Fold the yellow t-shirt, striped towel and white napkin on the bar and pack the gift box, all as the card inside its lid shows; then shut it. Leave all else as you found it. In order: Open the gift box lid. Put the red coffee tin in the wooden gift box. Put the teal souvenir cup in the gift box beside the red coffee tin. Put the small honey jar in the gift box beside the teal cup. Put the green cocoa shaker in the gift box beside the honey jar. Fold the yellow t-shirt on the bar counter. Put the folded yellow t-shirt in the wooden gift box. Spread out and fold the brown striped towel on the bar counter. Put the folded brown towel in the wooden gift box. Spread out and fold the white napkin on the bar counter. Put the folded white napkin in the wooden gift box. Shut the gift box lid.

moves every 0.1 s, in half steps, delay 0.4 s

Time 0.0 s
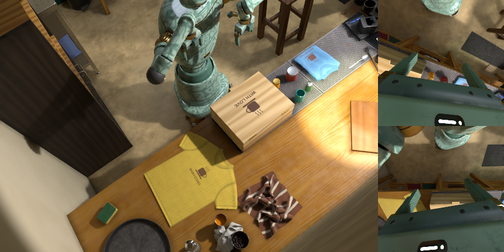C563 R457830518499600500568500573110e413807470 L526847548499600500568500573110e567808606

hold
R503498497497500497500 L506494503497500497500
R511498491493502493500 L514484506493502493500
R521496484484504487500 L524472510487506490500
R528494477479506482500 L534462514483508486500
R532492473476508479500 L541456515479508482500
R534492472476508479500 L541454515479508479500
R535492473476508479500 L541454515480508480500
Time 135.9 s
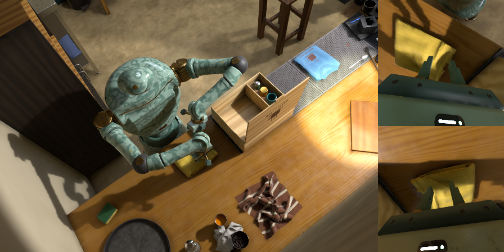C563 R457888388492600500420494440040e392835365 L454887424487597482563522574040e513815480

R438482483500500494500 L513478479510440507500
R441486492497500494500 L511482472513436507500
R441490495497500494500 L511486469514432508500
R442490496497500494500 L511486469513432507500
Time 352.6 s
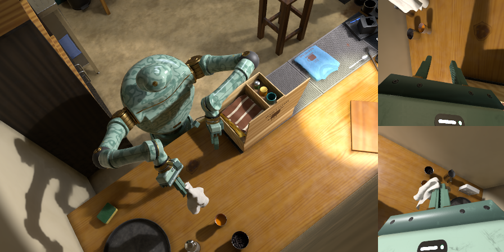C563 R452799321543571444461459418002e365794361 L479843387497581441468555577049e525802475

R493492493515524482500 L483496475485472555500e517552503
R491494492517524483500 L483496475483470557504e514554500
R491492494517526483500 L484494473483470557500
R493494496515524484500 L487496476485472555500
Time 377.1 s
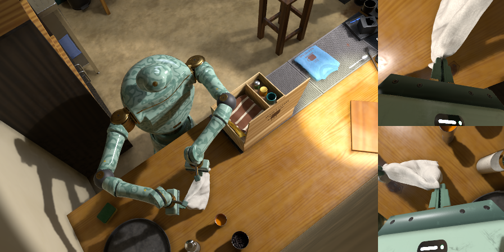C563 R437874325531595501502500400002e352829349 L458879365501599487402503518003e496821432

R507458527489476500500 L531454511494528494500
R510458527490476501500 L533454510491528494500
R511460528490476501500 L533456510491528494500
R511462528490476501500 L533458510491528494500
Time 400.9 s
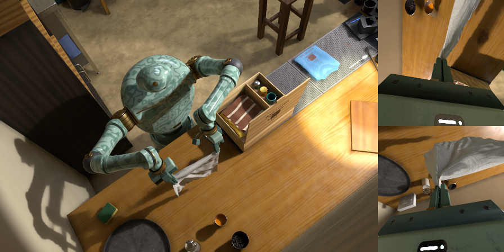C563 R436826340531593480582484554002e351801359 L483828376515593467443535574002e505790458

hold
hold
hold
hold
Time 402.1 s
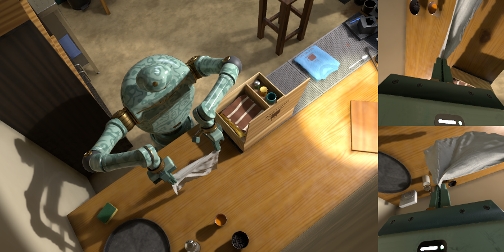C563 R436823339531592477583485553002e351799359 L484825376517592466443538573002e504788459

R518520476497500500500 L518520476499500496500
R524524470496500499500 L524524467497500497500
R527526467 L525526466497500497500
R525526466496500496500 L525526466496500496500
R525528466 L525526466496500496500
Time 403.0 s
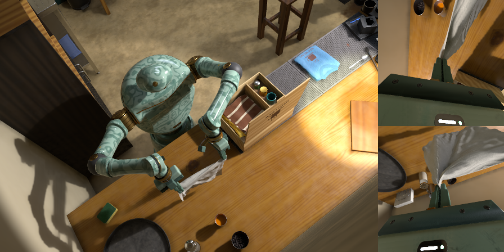C563 R443830330534591474583485554002e356802357 L491832367520591464444541572002e504792454

R506544494503498503500 L504544493503500503500
R499550501504496504500 L501548501504500504500
R497550503503496506500 L500550503504500504500
R493548510504496507500 L494546509506500506500
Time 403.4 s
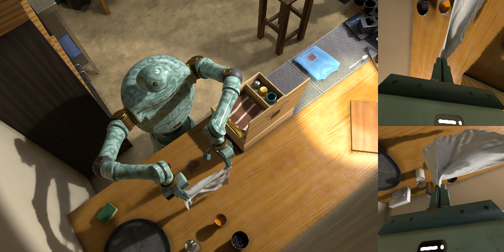C563 R448837323534590472583485554002e360806355 L496839360521590462445543572002e504797450

R487540516507496507500 L489540517509500506500
R480534526507496507500 L480534528509500506500
R475530534507496507500 L475530534509500506500
R472526537507496507500 L473526538509500506500
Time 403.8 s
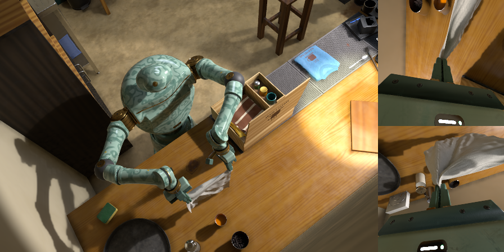C563 R448847323532592475582486556002e361810353 L496849360518592465444539573002e507802448

R472524537509496508500 L473526538510500507500
R470522538509496508500 L472522540509500506500
R469520540507498507500 L472520540509498506500
R468518541507498507500 L470518541509498506500
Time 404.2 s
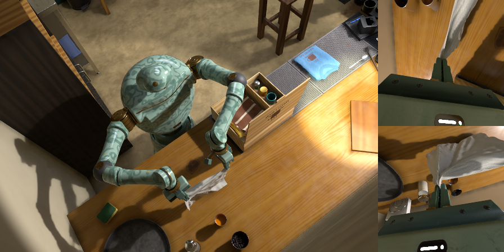C563 R444855329528594481581487557002e358813352 L492856365514595471442532575002e509804449

R468518541507498507500 L470518541509500506500
R469518540507498507500 L470518541509500506500
R469518540507498507500 L470518541507500507500
R469518540507496507500 L470518541507500507500
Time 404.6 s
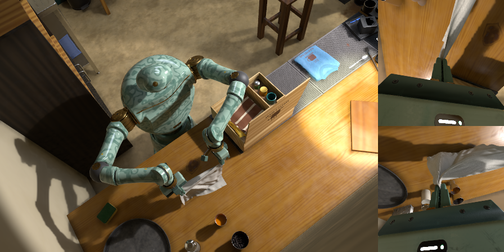C563 R438859337524596487580488558002e354814352 L486861373510597476441525576002e512805451

R470518538506496506500 L472520540509500506500
R470522538506498506500 L472522540507500504500
R472524537506498506500 L473522538507500504500
R472524537506498506500 L473524538507500504500
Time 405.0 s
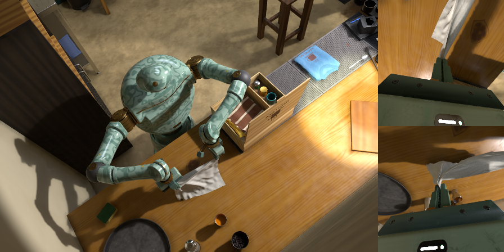C563 R432863345520598492580489559002e349816353 L479865381506598481440519578002e514806452

R472524537506498506500 L473526538507500504500
R472524537506498506500 L473524538507500504500
R472524537506498506500 L473524538507500504500
R472524537506498506500 L472524537504500504500
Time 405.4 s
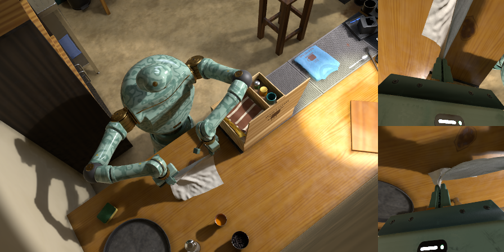C563 R426868353516599496579489560002e345818353 L473870389502599486439513579002e516808453

R472524534504498504500e480508506 L473524535504500504500
R477520528504498504500e484502504 L479518530506500503500
R485512521503498503500 L485514521
R492506511 L492508511
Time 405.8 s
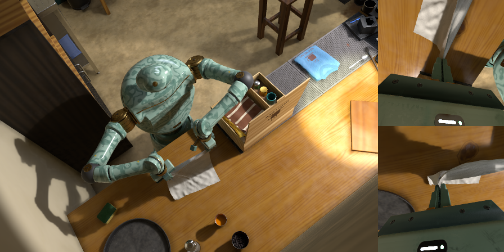C563 R420873360513599500579490560002e341820353 L467875397499600490439507579002e517810454

R496502504 L499502504501500501500
hold
hold
hold
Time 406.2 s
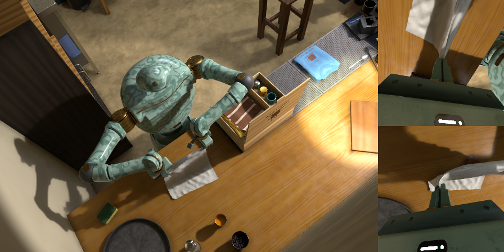C563 R416877366511599503579490561002e338821354 L463879402498600493439504579002e518813453

hold
R496504504501504501500 L499502499501504499500
R490510510503510503500 L496504499501510499500
R482516516503516503500 L493508499501518499500
R479522521503520506500 L493510499501522499500
R476524524503522506500 L492512497503524500500
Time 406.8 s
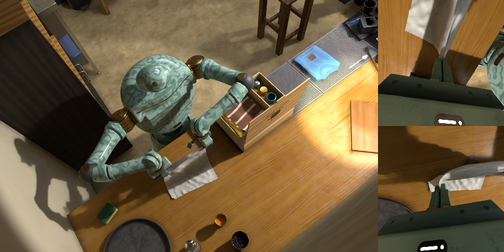C563 R416877366510599503579490561002e338822354 L463879402497600493439503579002e518813453

R475526526504522504500 L490514499503522500500
R476528527503516503500 L492514500503516500500
R477528526 L490512501
R482528524 L492512500500502500500
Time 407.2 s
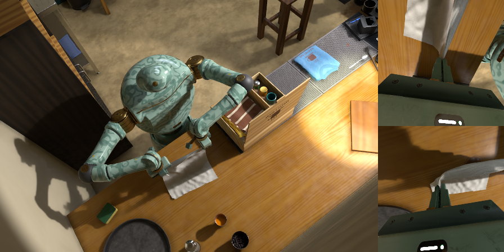C563 R412881369509600504585490552002e336824355 L462881402497600495448503585002e517814452

R482528524 L492512500
R483522520 L494510500
R487516516 L496508501
R493508507501500501500
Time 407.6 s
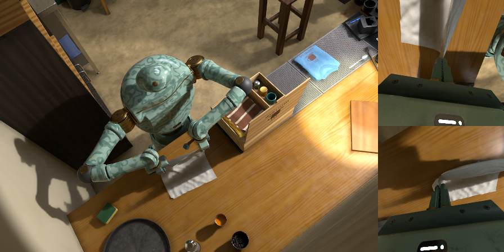C563 R408887374507600505590491542002e333827355 L460884402496600497458501591002e516815449

R497502503 L499500501
hold
hold
hold
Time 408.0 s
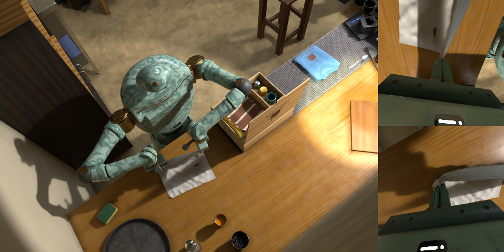C563 R404891378507600505590491542002e331829356 L458886401496600497458501591002e515817448

hold
R500500497 L503502494
R499502493 L504504487
R500504489 L506506477
R501506484 L506508472
R503506480497502500500 L508512469
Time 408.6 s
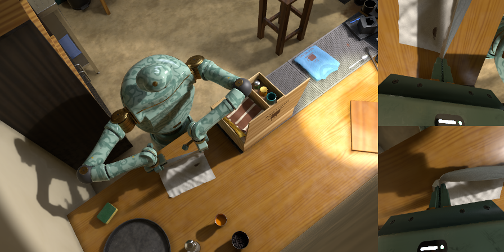C563 R404892378507600506590491542002e331830356 L458886401496600497458501591002e515817448

R503508480 L510514470
R506510480 L510516473
R507514479 L510518476
R508514477 L511520475
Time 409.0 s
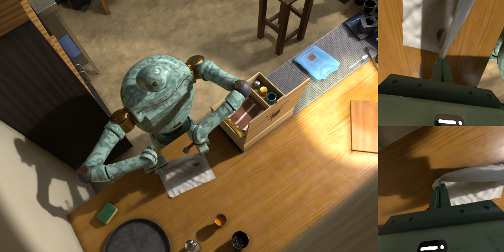C563 R404893376507600506590491542002e330830356 L459888397496600497458501591002e514818446

R508516477 L510520473
R508514477 L511520475
R508514477 L510522476
R508516480 L510522476
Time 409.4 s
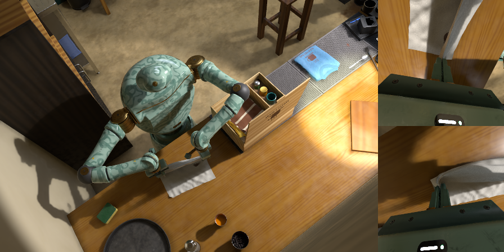C563 R406895372507600505591492541002e331831356 L461891391496600497458501591002e512820444

R507520482 L508524477
R507520482 L508524480
R506520483 L508526480
R507520484 L508526480
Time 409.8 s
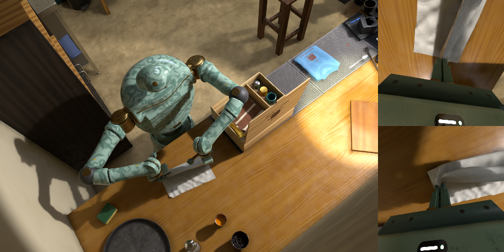C563 R408898367507600505591492541002e333832355 L463896386496600497458501591002e510824441

R507520484 L510524482
R506516486 L507520484
R503510489500500500500 L504514490
R501504496 L503506494
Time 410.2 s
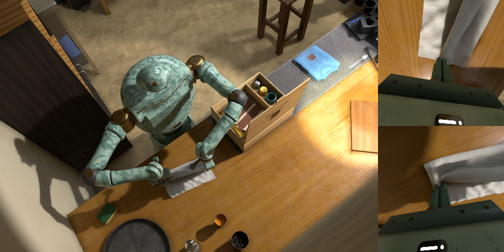C563 R409903363507600505591492541002e334833354 L465901381496600497458501591002e509828439

hold
R499500501
hold
R499500501500500500514
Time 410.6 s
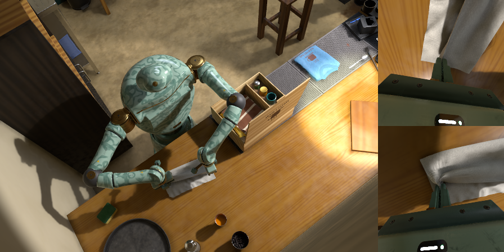C563 R411906360507600505591492542002e336835353 L467906378496600497458501591002e507831437

R500498497
R501498496500500500518
R503496494
R503492494
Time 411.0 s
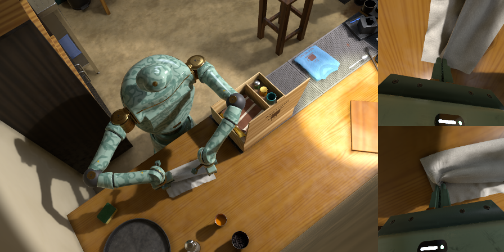C563 R411907360507600505591492542007e336835353 L467906377496600497458501591002e507831437

R504474493
R504456490
R506448489e501472501
R506452489
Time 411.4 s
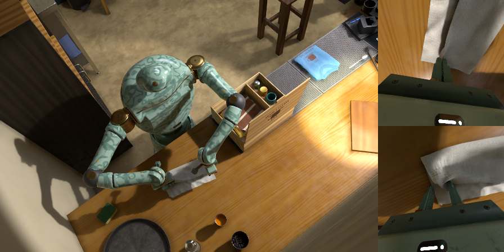C563 R411906358507600505591492541034e336835353 L467906377496600497458501591002e507831437

R503470492
R500488497
hold
hold
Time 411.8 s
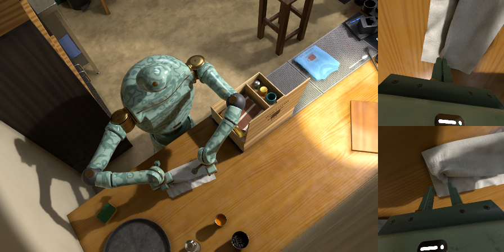C563 R412898356507600505591492541034e336831353 L467906377496600497458501591002e507831437

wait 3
R501500501
hold
hold
R499500501
hold
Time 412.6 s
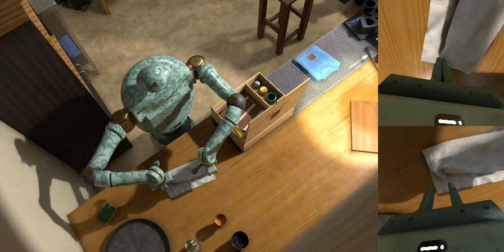C563 R412896355507600505591492541034e337829353 L467906377496600497458501591002e507831437

R500504503499498501500
R503512503497494503500
R507524504496488504497
R511534506494484506500
R513536507493484507500
R510528507494488506500
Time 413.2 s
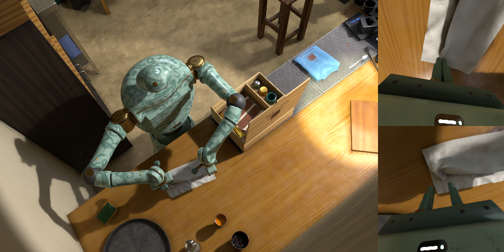C563 R413896356506600505590493542034e337829353 L467906377496600497458501591002e507831437

R504518504496492504500
R501506501499496501500
hold
hold
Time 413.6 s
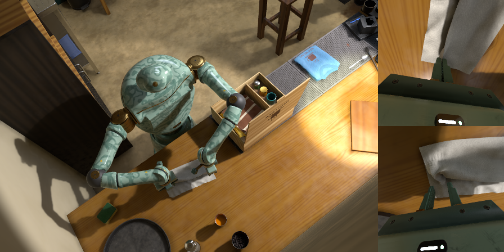C563 R415903357501600501585498552031e343831351 L467906377496600497458501591002e507831437

hold
R499504501
R500508503
R501514501
R501518501
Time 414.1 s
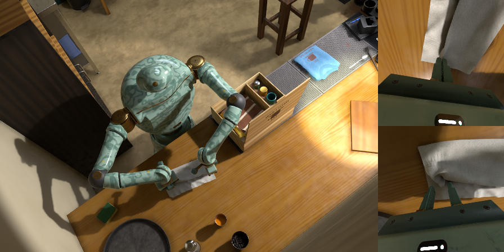C563 R415905357500600500584500554031e345831350 L467906377496600497458501591002e507831437

R501516501
R500512503
R499506501
hold
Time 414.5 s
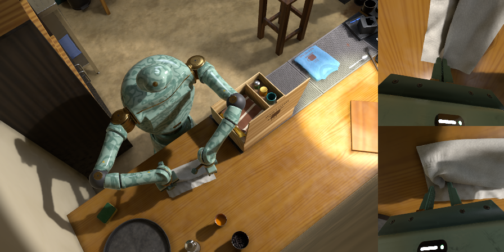C563 R416907357500600500584500554031e345832350 L467906377496600497458501591002e507831437

hold
hold
R501498501500500500489
hold
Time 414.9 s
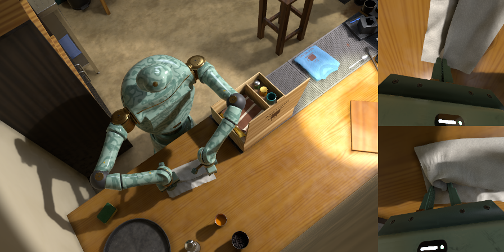C563 R415910357500600500584500554031e346833350 L467906377496600497458501591002e507831437

hold
hold
hold
hold
hold
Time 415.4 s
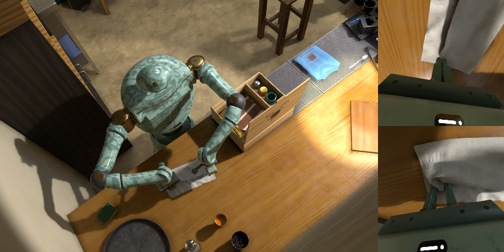C563 R416909357500600500584500554020e346833350 L467906377496600497458501591002e507831437

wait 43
R499500501499500501490
R499500501499500501490
R499498501500500500495
R500498500500500500495
hold
hold
hold
hold
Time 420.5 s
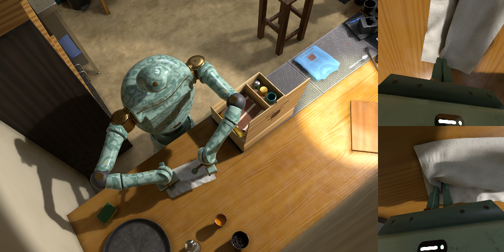C563 R416909357500600500584500554004e346833350 L467906377496600497458501591002e507831437

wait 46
R497496500501502499500
R497490497 L499496501
R497484494501504496500 L499492501
R497478494503504494500 L500490503
R496476493503506494500 L500492503501500501500
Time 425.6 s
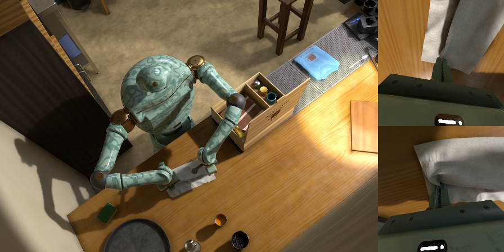C563 R416909357499600500584501554003e347833350 L467906377496600497458501591002e507831437

R494480489503506497500 L499492501
R494486483503508497500 L500492500
R494488480503510497500 L500492500
R494490477503510497500 L500492500
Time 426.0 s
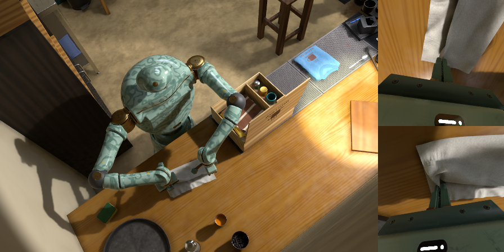C563 R415906356502600501585497552002e344832351 L467905377496600497458501591002e507830437

R494494477503510497500
R496504482 L501502496
R497514486500504500500 L501510493
R499516490 L501512496
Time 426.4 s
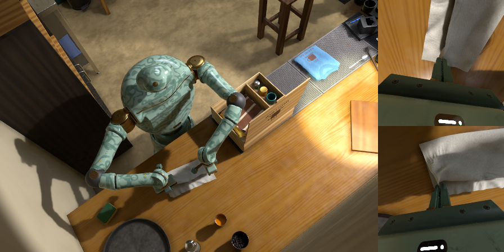C563 R414903353505600503588494547002e340832352 L467904377496600497458501591002e507830437

R501512493500502500500 L503508497
R500506497 L501504499
hold
hold
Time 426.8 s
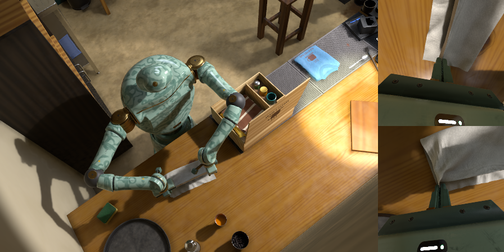C563 R413904349506600505590493542002e339833352 L467904377495600498458500591002e507830437

hold
R501500501 L499500501
R501504501499500501500 L499504501
R503510500 L500510500499500499500
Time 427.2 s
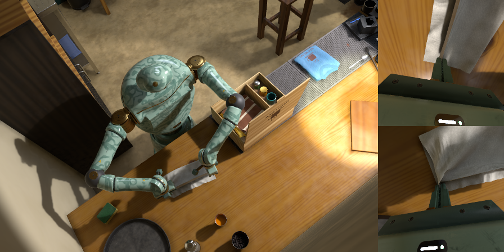C563 R413906348506600505591493542002e339833352 L468906376496600497458501591002e506831437

R503512500497500503500 L500512500
R501510499 L497510500
R500506500 L497506500
R500504500 L499504501
hold
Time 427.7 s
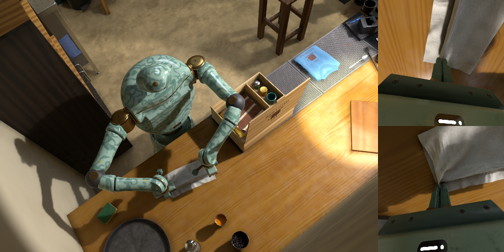C563 R414907348505600504591493542002e340834352 L468907376496600497458501591002e506832437

hold
hold
hold
R493498499500500500513 L503498494500500500513
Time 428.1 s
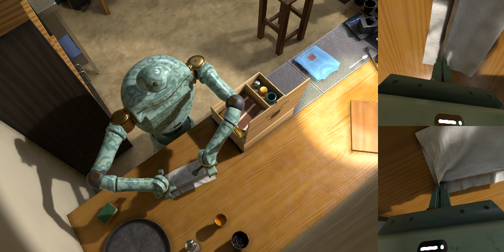C563 R414909347504600503591495542002e341834351 L467908376496600497458501591002e506833436

R487496496500500500526 L504496487500500500526
R479496493 L506494483
R477490492 L507488482
R484466496 L506466489
R493444499 L501444496
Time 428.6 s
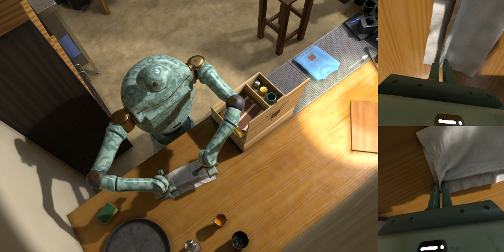C563 R413909347504600503591495542022e341834351 L468908375496600497458501591024e506833436

R499454501 L501454501
hold
hold
hold
